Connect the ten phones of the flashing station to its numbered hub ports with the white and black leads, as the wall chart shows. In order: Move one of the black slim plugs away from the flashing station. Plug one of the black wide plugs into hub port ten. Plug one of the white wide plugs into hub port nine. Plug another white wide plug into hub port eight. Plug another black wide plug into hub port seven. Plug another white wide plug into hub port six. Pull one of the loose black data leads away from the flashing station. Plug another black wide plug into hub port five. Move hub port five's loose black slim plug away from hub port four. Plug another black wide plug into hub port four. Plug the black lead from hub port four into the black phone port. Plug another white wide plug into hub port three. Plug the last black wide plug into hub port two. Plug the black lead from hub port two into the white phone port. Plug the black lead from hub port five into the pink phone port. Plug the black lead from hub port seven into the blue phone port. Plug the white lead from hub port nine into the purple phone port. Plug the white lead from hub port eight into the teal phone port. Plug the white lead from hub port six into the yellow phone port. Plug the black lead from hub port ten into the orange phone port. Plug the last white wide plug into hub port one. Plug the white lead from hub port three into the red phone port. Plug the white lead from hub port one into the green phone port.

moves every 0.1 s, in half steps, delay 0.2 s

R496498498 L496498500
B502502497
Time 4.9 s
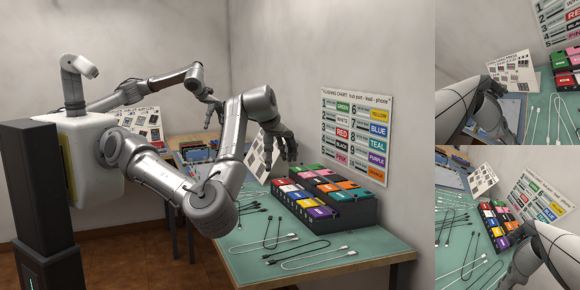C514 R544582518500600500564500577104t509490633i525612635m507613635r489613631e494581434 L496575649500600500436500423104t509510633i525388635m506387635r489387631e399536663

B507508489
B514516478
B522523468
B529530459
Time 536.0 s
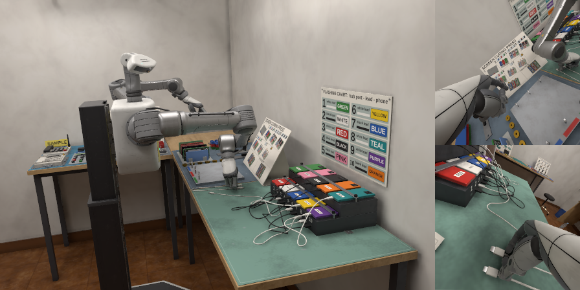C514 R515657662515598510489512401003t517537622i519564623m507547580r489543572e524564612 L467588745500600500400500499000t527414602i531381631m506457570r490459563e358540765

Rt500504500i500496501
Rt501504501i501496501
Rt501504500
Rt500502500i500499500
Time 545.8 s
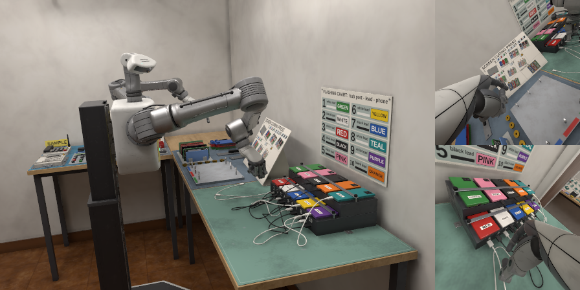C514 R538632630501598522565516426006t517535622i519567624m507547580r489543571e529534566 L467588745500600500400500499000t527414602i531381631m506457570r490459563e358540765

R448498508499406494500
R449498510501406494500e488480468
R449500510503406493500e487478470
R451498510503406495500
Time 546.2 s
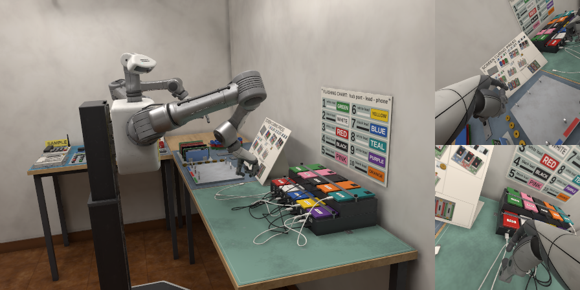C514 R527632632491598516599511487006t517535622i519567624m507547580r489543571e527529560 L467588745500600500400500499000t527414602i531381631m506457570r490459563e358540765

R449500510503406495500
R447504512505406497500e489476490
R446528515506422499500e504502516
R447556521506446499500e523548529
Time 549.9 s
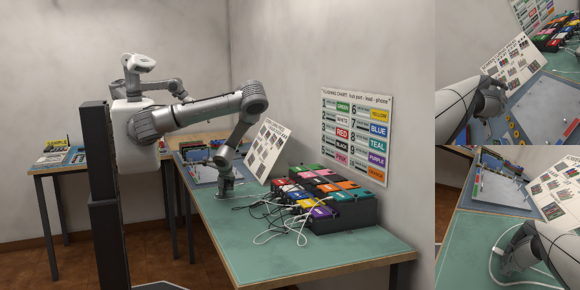C514 R499657641482598493532512594000t519544622i520558623m507547578r489544569e530539574 L467588745500600500400500499000t527414602i531381631m506457570r490459563e358540765

Rm500500497
R500492498
R497480497m500500498r500501498
R497466497
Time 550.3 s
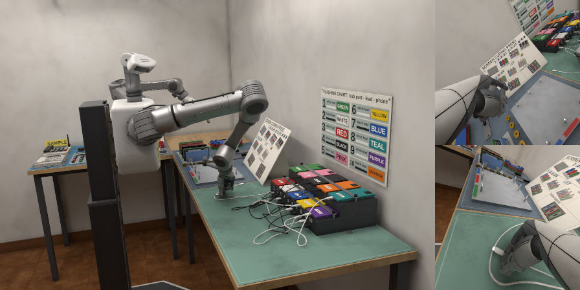C514 R499657641482598493532512594000t519544622i519558623m507547575r489544566e530538574 L467588745500600500400500499000t527414602i531381631m506457570r490459563e358540765

R498454499t501507497i501494497m500501498r500501498
R501434498500506500500
R507422494500514500500t501509496i502492496m500501497r500501498
R518438490500540500500e484458467
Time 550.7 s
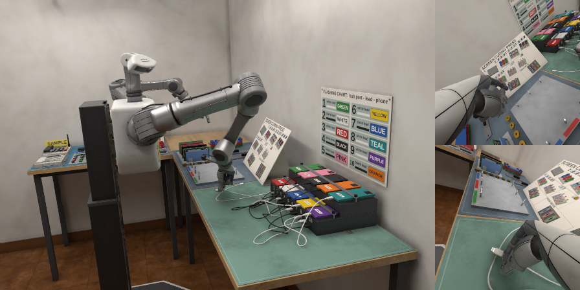C514 R499649641483598493533512594000t519544623i519558624m507548572r489545564e529532574 L467588745500600500400500499000t527414602i531381631m506457570r490459563e358540765

R531466482500566500500e501508451
R538488477500578500500t501508496m500500498r500501498e510536455
R540494476500582500500e512542471
R538496479500584500500e512538489
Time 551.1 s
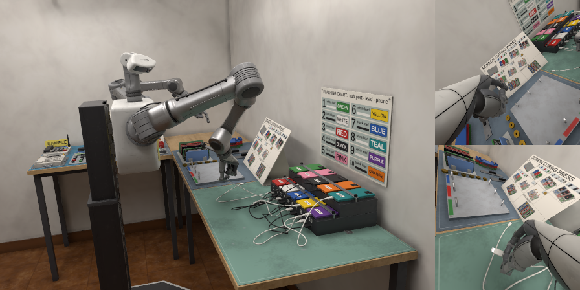C514 R504638638481598500564512576000t519545623i520558624m507548570r489546562e526523566 L466588745500600500400500499000t527414602i531381631m506457570r490459563e358540765

R537496481500584498500e512532507
R537498481500582498500e509530522
R536498479500582498500e510526524
R536498479500582498500e509526529
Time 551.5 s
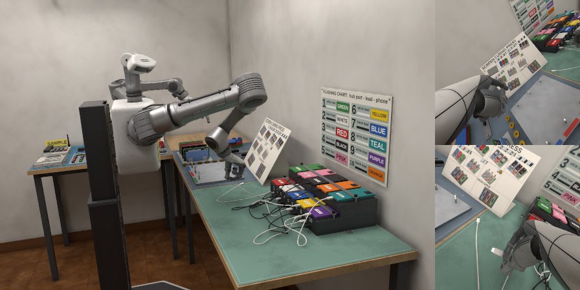C514 R512637635484598511596513525000t519545622i521558624m507548568r489546561e528531562 L467588745500600500400500499000t527414602i531381631m506457570r490459563e358540765

R537498481500582498500e507526531
R537498481498584499500e507524531
R537498481498584499500
R537498481498582499500
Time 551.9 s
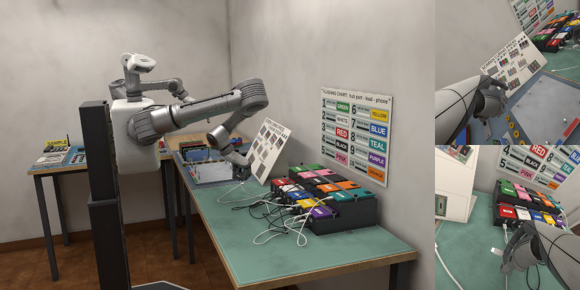C514 R521636631494598518593512465000t519545622i521558624m507548568r489546561e529535566 L467588745500600500400500499000t527414602i531381631m506457570r490459563e358540765

R537498481500582498500
R539498483500582500500
R542502486500578500500
R554514495500558500500
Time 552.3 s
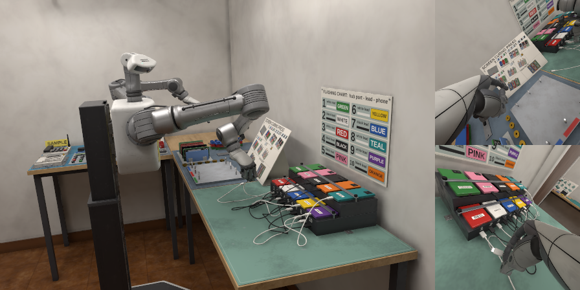C514 R530636627506598518555511417000t519545622i521558624m507548568r489546561e531541570 L467588745500600500400500499000t527414602i531381631m506457570r490459563e358540765

R564526503500536500500
R557526505500518498500
R538518505
R517508502
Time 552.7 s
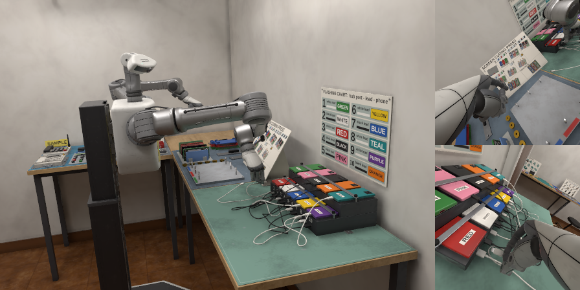C514 R542640627511598514519511402000t519545622i521558624m507548568r489546561e532547571 L467588745500600500400500499000t527414602i531381631m506457570r490459563e358540765

hold
hold
hold
R500500498500500500500
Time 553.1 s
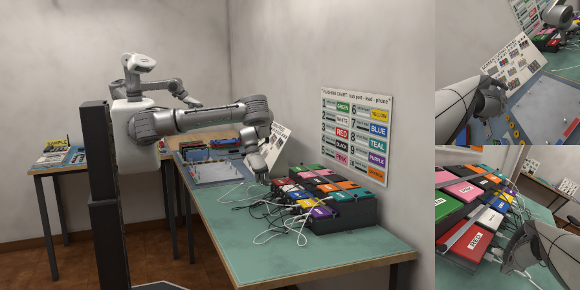C514 R546641628512598513518511402000t519545622i521558624m507548568r489546561e532550573 L467588745500600500400500499000t527414602i531381631m506457570r490459563e357540764

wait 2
R498498499
hold
R502498500507502503500
R504498499513504503500
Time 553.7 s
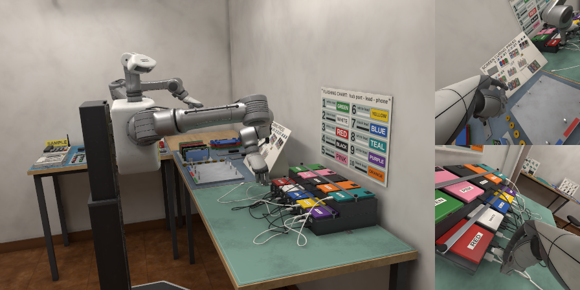C514 R546642628512598513518511402000t519545622i521558624m507548568r489546561e532550573 L467588745500600500400500499000t527414602i531381631m506457570r490459563e358540765

R505500497515506503500
R505500497515506503500
R506498499
R504498501
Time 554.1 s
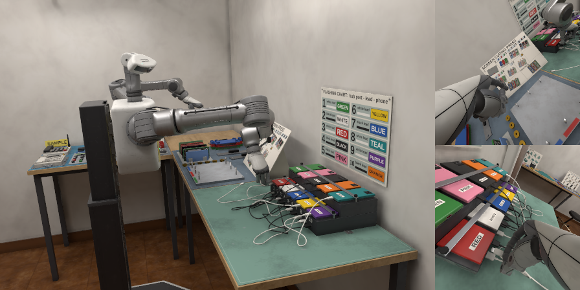C514 R547642628511597520515518403000t519545622i521558624m507548568r489546561e532550569 L467588745500600500400500499000t527414602i531381631m506457570r490459563e358540765

R504500501
R506500501
R508498498
R510498500
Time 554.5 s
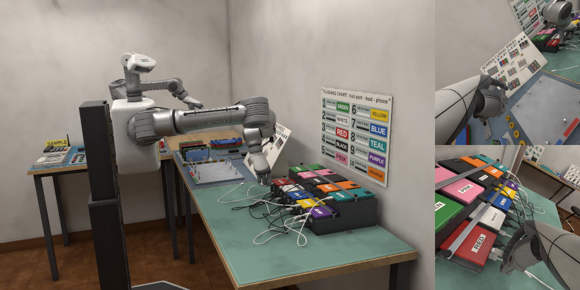C514 R548642629511597523514522403000t519545622i521558624m507548568r489546561e532551567 L467588745500600500400500499000t527414602i531381631m506457570r490459563e358540764

hold
hold
hold
hold
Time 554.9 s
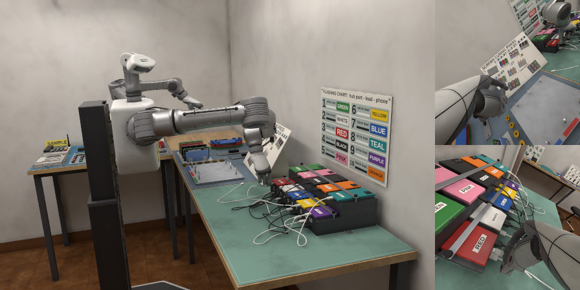C514 R549642629510597523514522403000t519544622i520558624m507548568r489546561e532551567 L466588745500600500400500499000t527414602i531381631m506457570r490459563e358540765

hold
R501498496
R495498495
R491500496
R488500495t501508497i500493496
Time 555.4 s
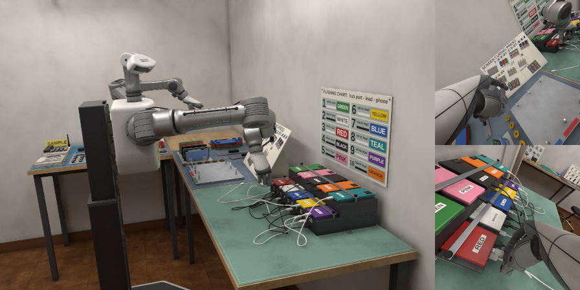C514 R549641629511597524514522403000t519544622i520558624m507548568r489546561e532551567 L467588745500600500400500499000t527414602i531381631m506457570r490459563e358540765

R490498494t501508497
Rt501508497
R498498499t501508497
Rt501507497i501494497
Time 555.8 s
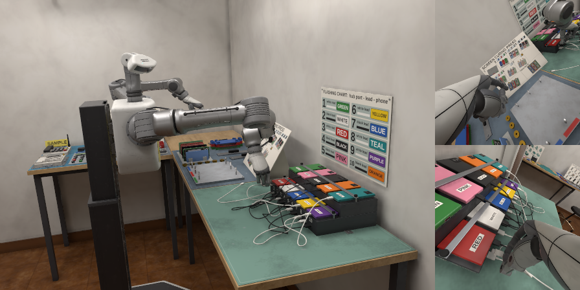C514 R547642628511597523514522403000t519544623i519558624m507548568r489546561e532551567 L467588745500600500400500499000t527414602i531381631m506457570r490459563e358540765

Rt501505498i501496498m500500501
Rm500500502r500499502
Rm500500503
Rr500499503
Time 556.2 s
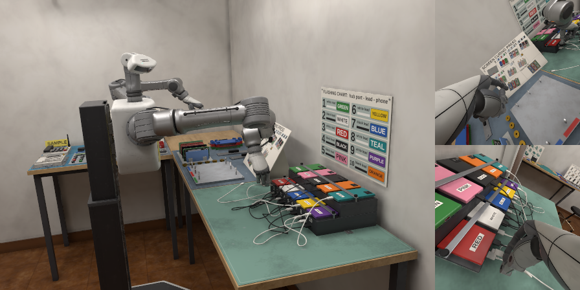C514 R547642628511597523514522403000t519544623i519558624m507548568r489546561e532551567 L467588745500600500400500499000t527414602i531381631m506457570r490459563e358540765

R499498496502500501500
R501498496512502505500
R503498493521506511500
R502498491524506513500m500499501
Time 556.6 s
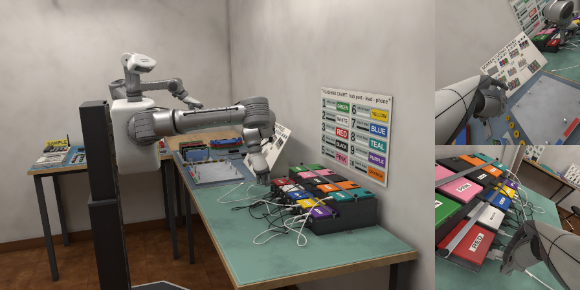C514 R547642628510596525514524404000t519544623i520558624m507548571r489545564e532551566 L467588745500600500400500499000t527414602i531381631m506457570r490459563e358540765

R502498491523504511500i501495498
R503500495516502507500t501506498m500500499r500500499
R506500499
R507498503
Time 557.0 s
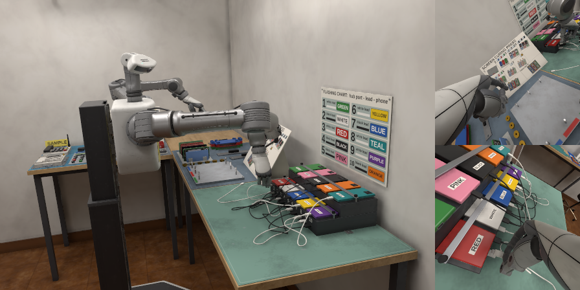C514 R548641628503592540507540408000t519544623i520558624m507547572r489545564e531553556 L467588745500600500400500499000t527414602i531381631m506457570r490459563e358540765

R507498503
R506498499i501494497r500501499
R503498497e501498504
Re501498504
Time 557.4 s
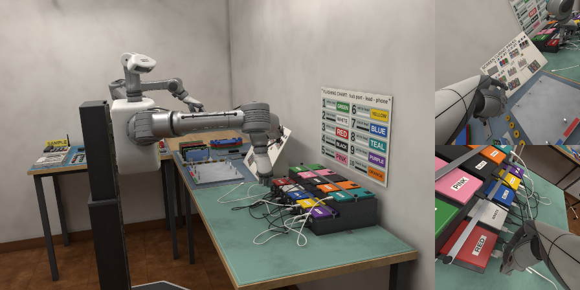C514 R549642629503591541507541409000t519545623i520558624m507548570r489545563e531554555 L467588745500600500400500499000t527414602i531381631m506457570r490459563e357540764

hold
Rt501507497i501493496m500500499r500500499
Rt500506497i500494497
R501498498t501507497i501493496
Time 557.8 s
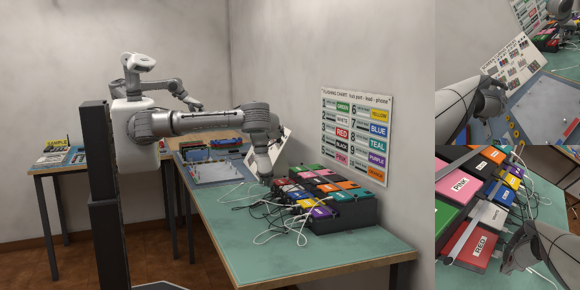C514 R550641629503591541507541409000t519545623i520558624m507548570r489546562e531553555 L467588745500600500400500499000t527414602i531381631m506457570r490459563e358540764

Rt501508497i501492496m500501499
hold
Rt501509496i501491495r500500499
Rt501509496m500500499
R508500500t501509496
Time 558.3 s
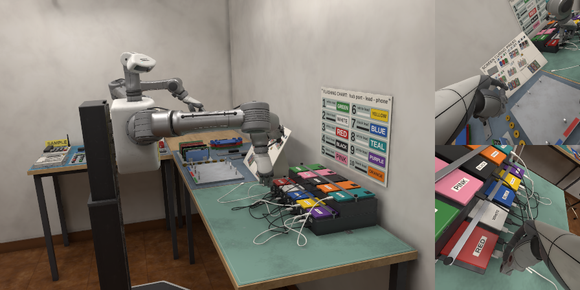C514 R550641629503591541507541409000t519545623i520559624m507549569r489546561e531553555 L467588745500600500400500499000t527414602i531381631m506457570r490459563e358540765

R513498501t501509496
R517498502
R519500504
hold
hold
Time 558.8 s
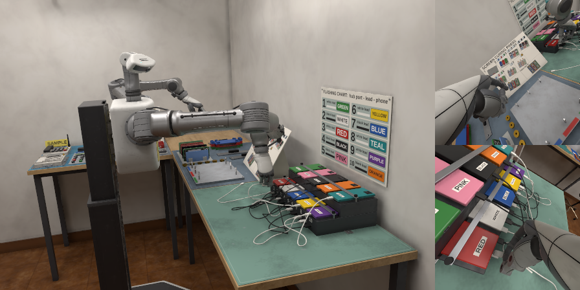C514 R550641629502591541507540409000t519544623i519558624m507549568r489546560e531554556 L466588745500600500400500499000t527414602i531381631m506457570r490459563e358540765

R513504501
R506504499
R501502498
R500502498
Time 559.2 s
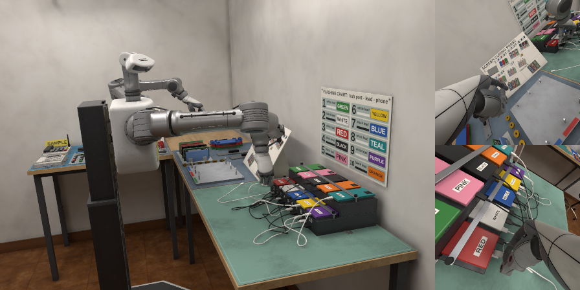C514 R550641629502591541507540409000t519544623i519558624m507549568r489546560e531554556 L466588745500600500400500499000t527414602i531381631m506457570r490459563e358539765

R500500498
hold
hold
hold
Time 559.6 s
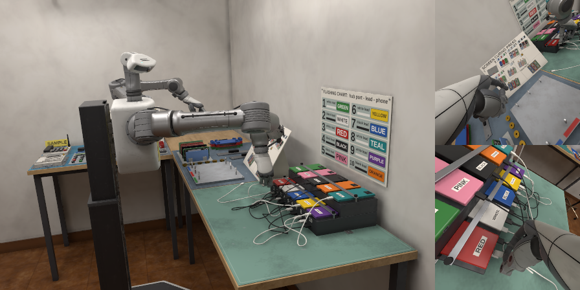C514 R550641629503591541507541409000t519544622i519558624m507549568r489546560e531553555 L467588745500600500400500499000t527414602i531381631m506457570r490459563e358540765

R506500499511500504500
R512500497522500507500
R514502497526500506500
R516504498526500506500
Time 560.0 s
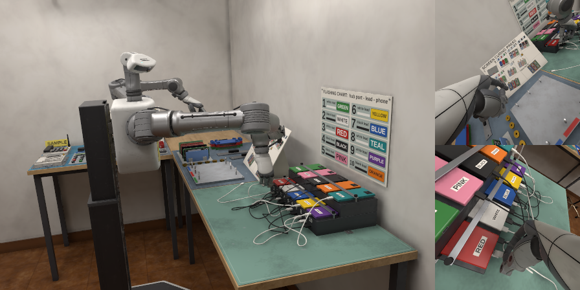C514 R550641629501589546506545411000t519544623i519558624m507549568r489546560e531554553 L467588745500600500400500499000t527414602i531381631m506457570r490459563e358540765

R518504498528502506500
R518504500524502505500
R519502502506500499500
R520502506486500495500
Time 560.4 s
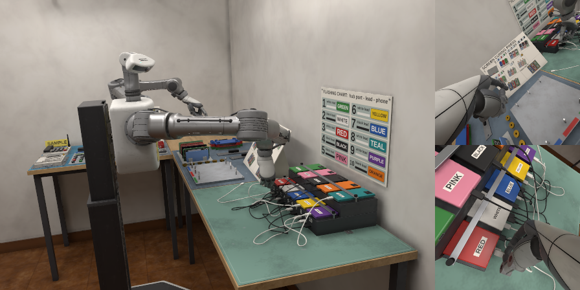C514 R550641628497580560504560420000t518544623i519558624m507549568r489546560e528558543 L466588745500600500400500499000t527414602i531381631m506457570r490459563e358540765

R521502509475502491500
R521502509471502490500
R523502509473500492500
R522504507478500493500e511484555
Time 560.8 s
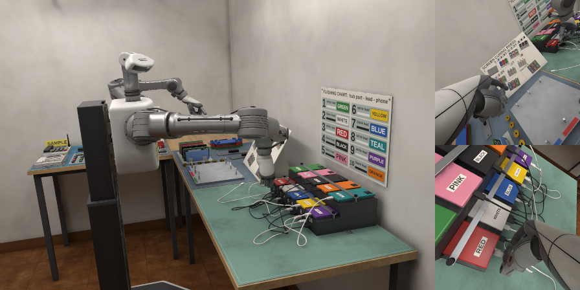C514 R550641629498584555505555417000t518543623i519558624m507549568r489546560e529557546 L466587745500600500400500499000t527414602i531381631m506457570r490459563e358539765

R515504503e506488535 Le500506500
R506506501495502497500
R501504498
R500504498
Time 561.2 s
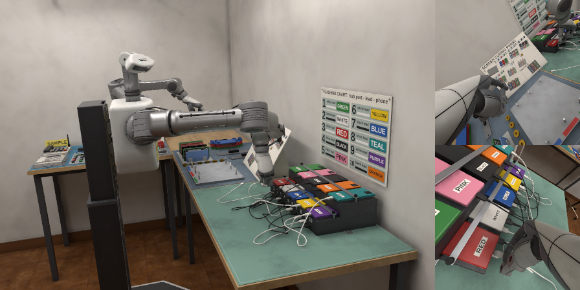C514 R550641629502591541507541409000t519544622i519558624m507549568r489546560e531553555 L466588745500600500400500499000t527414602i531381631m506457570r490459563e358540765

R500502498
R500502498
hold
hold
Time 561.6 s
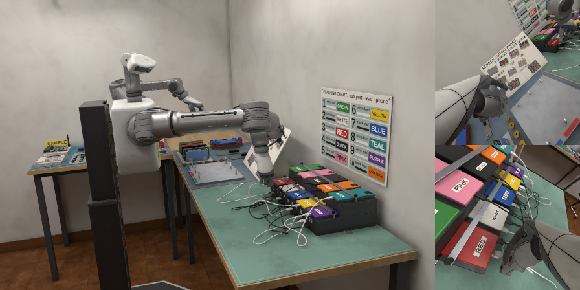C514 R550641629503591541507541409000t519544622i519558624m507549568r489546560e531553555 L467588745500600500400500499000t527414602i531381631m506457570r490459563e358540765

hold
R504500501489500498500
R509498504478500495500
R512498507473500492500
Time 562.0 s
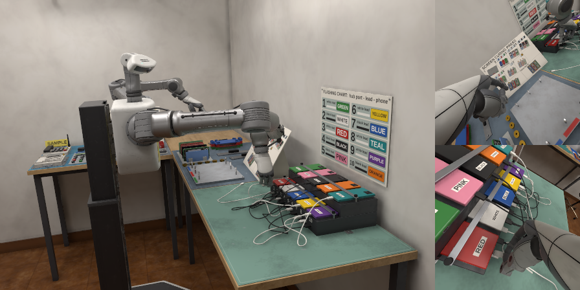C514 R550641629503591541507541409000t519544622i519558624m507549568r489546560e531553555 L467588745500600500400500499000t527414602i531381631m506457570r490459563e358540765

R514500507473500492500
R515502505474500494500
R517504504478500493500
R519504502495500497500
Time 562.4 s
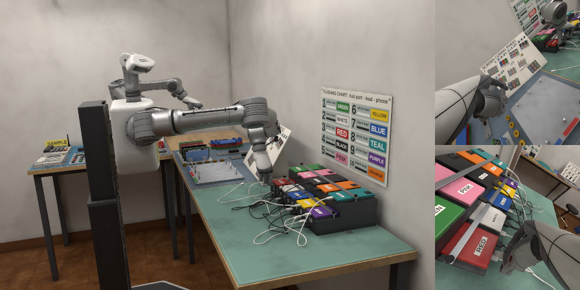C514 R550641629506597524508524403000t519544622i519559624m507549568r489546560e532551567 L466588745500600500400500499000t527414602i531381631m506457570r490459563e358540765

R522506499515502501500
R523508494528502504500
R524508496532500505500
R526508496528500506500
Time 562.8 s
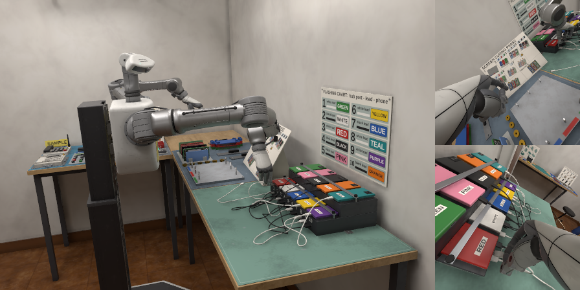C514 R550641629507598520508519402000t519545622i519559624m507549568r489546560e532551570 L466588745500600500400500499000t527414602i531381631m506457570r490459563e358540765

R524506498522500505500
R516506498513502503500
R506506499506502501500
R501506498
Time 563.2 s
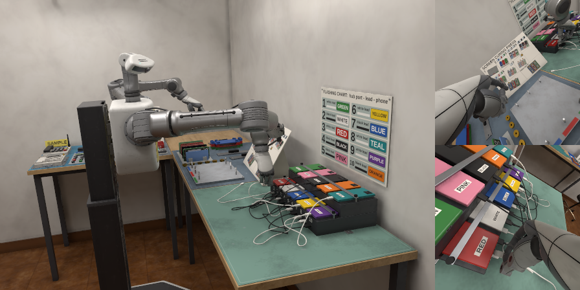C514 R550640629502592539507538408000t519544622i519558624m507549568r489546560e531553558 L466587745500600500400500499000t527414602i531381631m506457570r490459563e358540765

R499506496
hold
R500502498
hold
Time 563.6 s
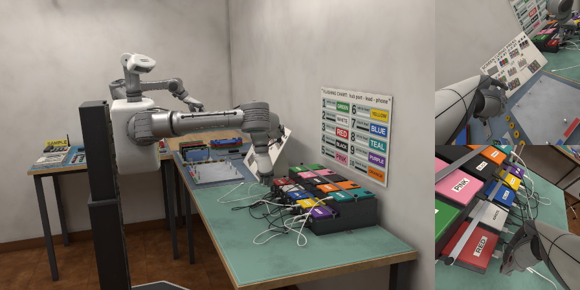C514 R550641629502591541507541409000t519544622i519558624m507549568r489546560e531553555 L467588745500600500400500499000t527414602i531381631m506457570r490459563e358540765

hold
R497500497
R493500496
R490500494t501508497i502492496r500501500
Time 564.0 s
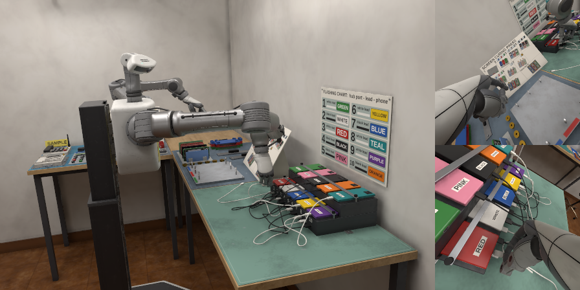C514 R550641629502591541507541409000t519544622i519558624m507549568r489546560e531553555 L467588745500600500400500499000t527414602i531381631m506457570r490459563e358540765

R486498495t501507498i501493497
R484496493t501508497i501492496
R484496493t501509496
R489496496t501508496
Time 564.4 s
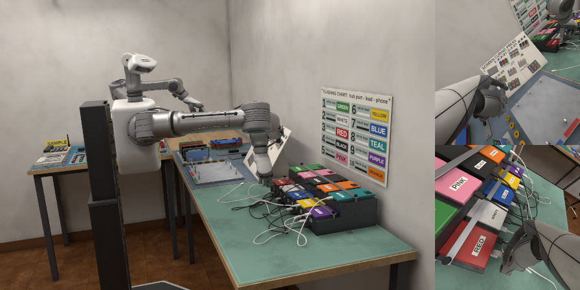C514 R549641628502591541507541409000t519544623i520558624m507549568r489547560e531553555 L467588745500600500400500499000t527414602i531381631m506457570r490459563e357541764

R493498497t501506498i501495498r500499500
Ri501494497m500500501r500499501
Rt500507498i501493497
Rt501508497i502492496
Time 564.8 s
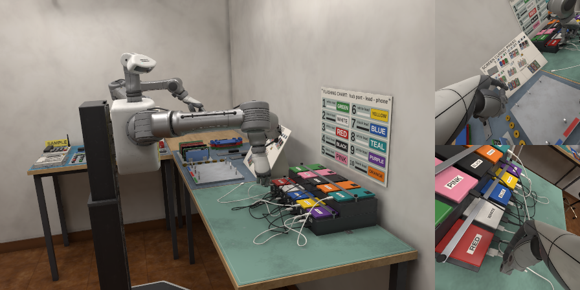C514 R547641628502591541507541409000t519546622i519557624m507549568r489546560e531553554 L467588745500600500400500499000t527414602i531381631m506457570r490459563e357540765

Rt501508496
Rt501508496r500501499
Rt501508497m500500499
Rt501508497
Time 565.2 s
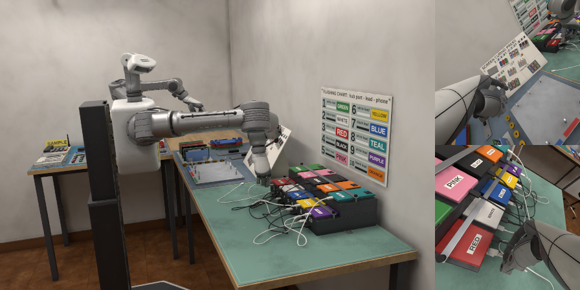C514 R547641628502591541506541409000t519546622i521557624m507549569r489546561e531553554 L467588745500600500400500499000t527414602i531381631m506457570r490459563e358540765

Rt501508497
Rt500506498i500494497m500500499r500500499 L499498496
Rt500501499i500498498m500500502r500499502 L509502488496502501500
Rt498492499i498507499m500499506r500499505 L523508474492504500500
Rt498486500i498512499m500497509r500496508 L547518454485506499500
R500498498t498487500i498512500m500499509r500498508 L567528437482510500500
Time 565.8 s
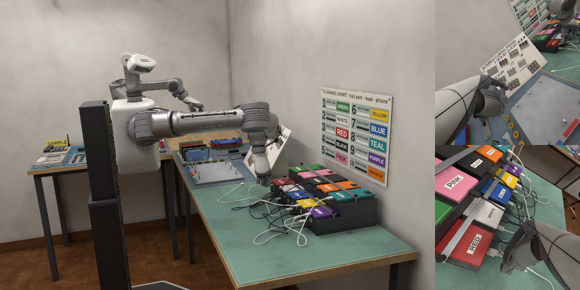C514 R547641628502591541506541409000t519546623i520557624m507549568r489547560e531553554 L467588744500600499400500499000t527414602i531381631m506457570r490459563e359540765

R500490498i499507501m499500507r500498507 L579532426477512499500
R500480498498498499500r500500504 L584534421473512500500
R502478500491494498500 L584534419473512500500
R507482503487488497500m500500501 L582536419473512500500
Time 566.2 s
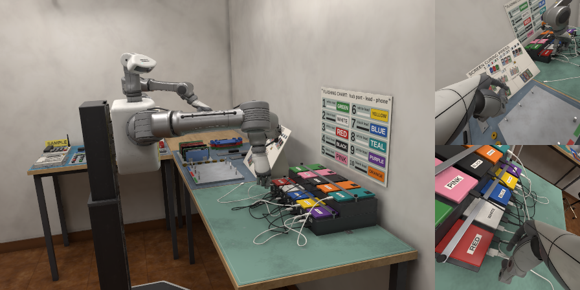C514 R547640628502591541506541409010t517532622i518570623m507547578r489543570e531552554 L481594732498599485400499506000t527414602i531381631m506457570r490459563e377534772

R511490504483486496500 L572536430478510501500
R511496504483488496500 L562536440482508500500
R510498506482488494500 L555540446482508500500e594534507
R509498504480484492500 L553546446482508500500e589568510
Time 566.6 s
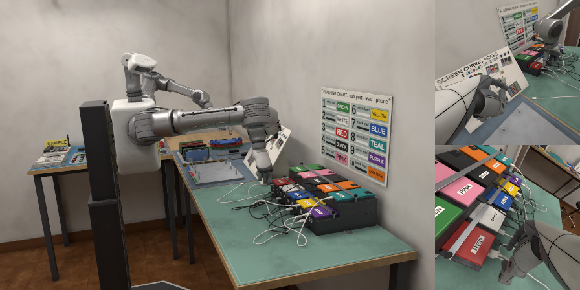C514 R548637628501595532514532406011t516531622i518570624m506547580r489543572e531549559 L498602715493594468401498515000t527414602i531381631m506457570r490459563e404531777

R511498504480484492500 L554554448484506500500e579594512
R509498504484486493500 L552558451484506500500e575608505
R507500503488490495500 L548558452484506502500e566620499
Re500502518 L548556452486506501500e558632492
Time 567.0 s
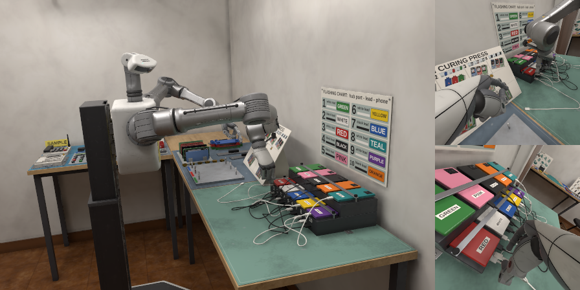C514 R551637629503598519526518405011t516531622i518570624m507547580r489543572e532547568 L511612703489590457402499522000t527414602i531381631m506457570r490459563e423543778

L541550457488506501500e546630485
L531538468490504500500e531608482
L518524481494500499500e515572486
L506510490e506536492
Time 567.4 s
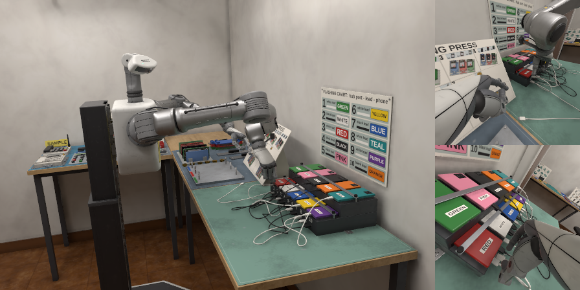C514 R552637629504599514530512405011t516531622i518570624m507547580r489543572e532547572 L520623695485585449404499527000t527414602i531381631m506457570r490459563e435569777

hold
hold
hold
hold
